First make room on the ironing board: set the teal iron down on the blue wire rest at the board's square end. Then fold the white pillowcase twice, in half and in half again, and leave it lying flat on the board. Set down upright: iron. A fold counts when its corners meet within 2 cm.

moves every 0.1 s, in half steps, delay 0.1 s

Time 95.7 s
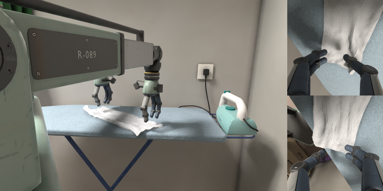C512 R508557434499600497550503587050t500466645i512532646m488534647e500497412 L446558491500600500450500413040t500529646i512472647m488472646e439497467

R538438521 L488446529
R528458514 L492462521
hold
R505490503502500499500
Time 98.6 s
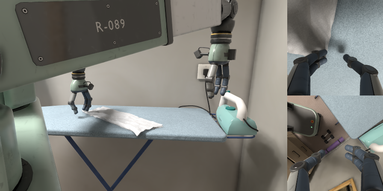C512 R557527400500600500565500576050t500466645i512533646m488533647e541472381 L425563471500600500451500413041t500529646i512472647m488472646e422500446

L537430509500490500500
L530448509
L518470505
hold
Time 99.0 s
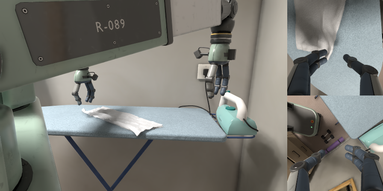C512 R557527400500600500565500576050t500466645i512533646m488533647e541472382 L429553472500600500455500411041t500529646i512472647m488472646e425493448

hold
L502496499
hold
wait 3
R500498500
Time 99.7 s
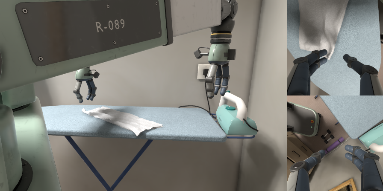C512 R557527400500600500565500576050t500466645i512533646m488533647e541472382 L430552472500600500455500411041t500529646i512472647m488472646e425493448

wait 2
L516498491500492500500
L534496482500484500500
L560494470500472500500
L577490460500462500500
L592488453500456500500
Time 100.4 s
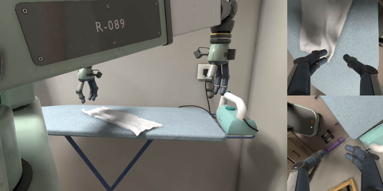C512 R557527400500600500565500576050t500466645i512533646m488533647e541472382 L434552470500600500462500408041t500529646i512472647m488472646e429492446

L601488448500452500500
L604490445500450500500
L606490444500450500500
L606492444500450500500
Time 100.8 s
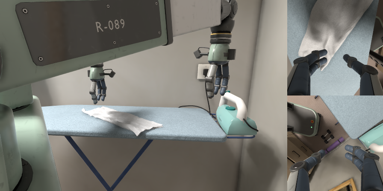C512 R557527400500600500565500576050t500466645i512533646m488533647e541472382 L451550462500600500489500401041t500529646i512472647m488472646e444491437

L606494444499450498500
L606498444499448498500
L606502444499448498500
L604504445499448498500
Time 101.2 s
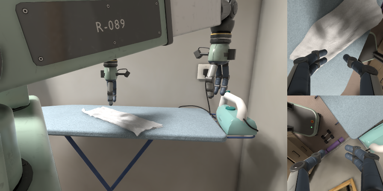C512 R557527400500600500565500576050t500466645i512533646m488533647e541472382 L468550453500600500517500401041t500529646i512472647m488472646e457491431

L604506445499448498500
L604508445500450500500
L605512442500450500500
L605514442500450500500
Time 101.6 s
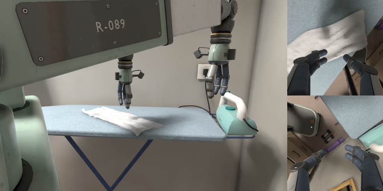C512 R557527400500600500565500576050t500466645i512533646m488533647e541472382 L485551445500600500544501410041t500529646i512472647m488472646e470492425

L603514443499450498500
L596514447499452498500
L586512453499456498500
L568508463499466498500
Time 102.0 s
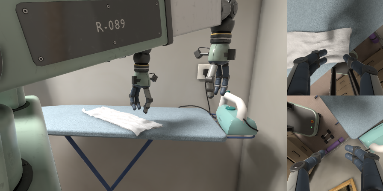C512 R557527400500600500565500576050t500466645i512533646m488533647e541472382 L501554436499600500566501425041t500529646i512472647m488472646e483494419

L548506474499476498500
L529502484500486500500
hold
hold
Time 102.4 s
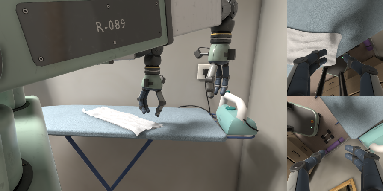C512 R557527400500600500565500576050t500466645i512533646m488533647e541472382 L508555432500600500575500434041t500529646i512472647m488472646e488494417

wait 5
L498498501
hold
hold
L493510504
L483528512503500503500
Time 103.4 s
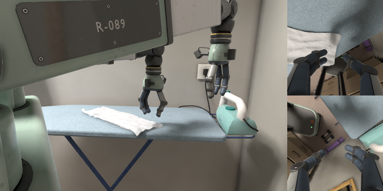C512 R557527400500600500565500576050t500466645i512533646m488533647e541472382 L509555432500600500576500435041t500529646i512472647m488472646e489495417

L479550513504500505500
L481570513
L488574508
L495564504503500501500
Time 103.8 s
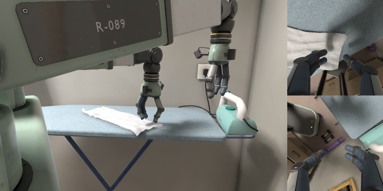C512 R557527400500600500565500576050t500466645i512533646m488533647e541472382 L506565434497600502576503435041t500529646i512472647m488472646e487502418

L498544501
L499524498
L499512498
hold
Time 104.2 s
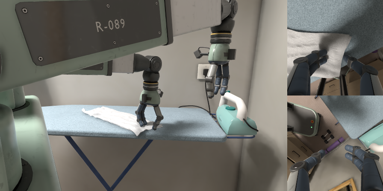C512 R557527400500600500565500576050t500466645i512533646m488533647e541472382 L505569434498600502576503435040t500529645i512472647m488472646e487506418

R500500500 L498504501m500501500
L498502501
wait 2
Lt500496501i500505500m500505500
L498502501
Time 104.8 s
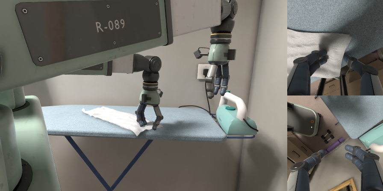C512 R557527400500600500565500576050t500466645i512533646m488533647e541472382 L505569434498600502576503435040t500529645i512473647m488473646e487506418

L497502503t500495500i500505500
L493502504t500494500i500505500m500505500
L492502507i500505500m500505500
L492502507t500494500i500505500
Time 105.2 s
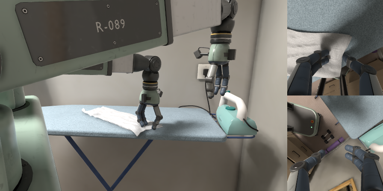C512 R557527400500600500565500576050t500466645i512533646m488533647e541472382 L505569434498600502576503435031t500526646i512478647m488478646e487506418

L492500507t500494500i500505500m500505500
L492502507t500494499i500505500m500505500
L492502507t500494499i500505500
L491500505t500494500i500505500m500505500
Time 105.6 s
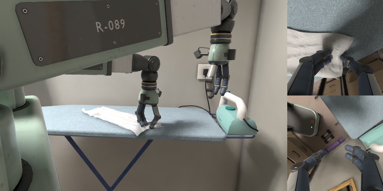C512 R557527400500600500565500576050t500466645i512533646m488533647e541472382 L504569435498600502576503435020t500521646i512484647m488483646e486506419

L491500505i500505500m500505500
L491500505t500495500i500505500m500504500
L492502507t500495500i500505500m500505500
L494502506t500494500i500505500m500505500
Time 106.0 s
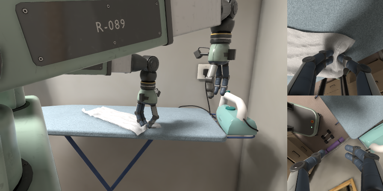C512 R557527400500600500565500576050t500466645i512533646m488533647e541472382 L503569436497600502576504435010t500516646i512489647m488489646e485506419

L494502506t500495500i500505500
L493502504t500494500i500505500m500504500
L495502504t500494500i500505500m500504500
Lt500494500i500505500m500504501
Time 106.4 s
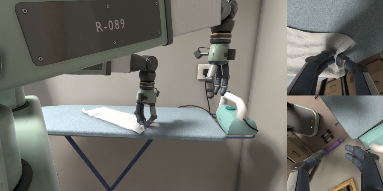C512 R557527400500600500565500576050t500466645i512533646m488533647e541472382 L502569437498600502576504435000t500511646i512494647m488494646e484506420

Lt500493499i500506499m500505500
Lt500497499m500506500
Lt500485493i500511495m500509495
L498504501t500474486i500519490m500517490
Lt500466479i500525485m500523486
hold
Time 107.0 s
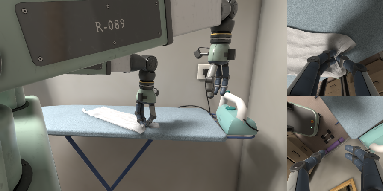C512 R557527400500600500565500576050t500466645i512533646m488533647e541472382 L502569437497600502576504435000t500510647i512496647m488497646e484506420

L499494503500500500500t500468480
L494482506497502499500
L489466510497502497500
L485450511496502495500
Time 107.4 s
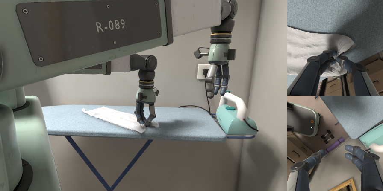C512 R557528400500600500565500576050t500466645i512533646m488533647e541472382 L501567438498600502575503434000t500508646i512497647m488497646e483504421

L485448511497502497500
L490462508
hold
hold
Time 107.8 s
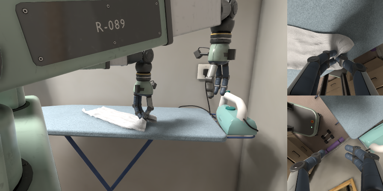C512 R557527400500600500565500576050t500466645i512533646m488533647e541472382 L499561439500600500575501434000t500508646i512497647m488497646e481499423

hold
hold
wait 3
L489486510
L474474523499502498500
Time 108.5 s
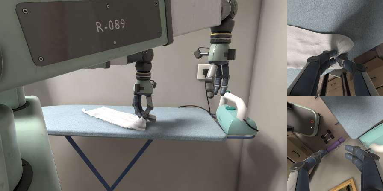C512 R557527400500600500565500576050t500466645i512533646m488533647e541472382 L499561440499600500575501434000t500508646i512497647m488497646e481499423

L456458538
L445450550
L433448560
L425454567
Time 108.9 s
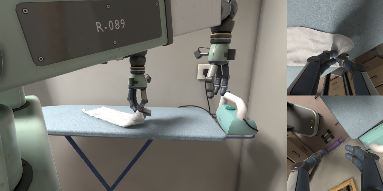C512 R557527400500600500565500576050t500466645i512533646m488533647e541472382 L492555446500600500574500433000t500508646i512497647m488497646e476495427

L420464570
L417474574
L417486574
L417496574501500502500
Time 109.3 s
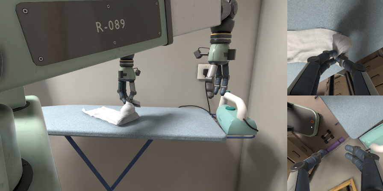C512 R557527400500600500565500576050t500466645i512533646m488533647e541472382 L478549458501600500574499433000t500508646i512497647m488497646e464490438

L420510570
L424522569503500503500
L429532565503500503500
L431538560504500505500
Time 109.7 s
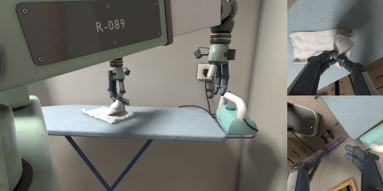C512 R557527400500600500565500576050t500466645i512533646m488533647e541472382 L467551468500600500574500433000t500508646i512497647m488497646e457491445

L436542557
L443542550504500505500
L449540544
L454538540505500503500
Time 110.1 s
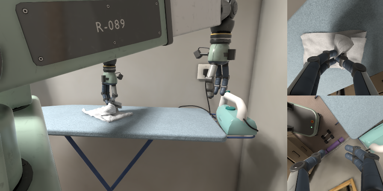C512 R557527400500600500565500576050t500466645i512533646m488533647e541472382 L457558478498600501574503433000t500508646i512497647m488497646e450496453

L457536537505500503500
L459536536503500503500
L464532531503500503500
L470526525
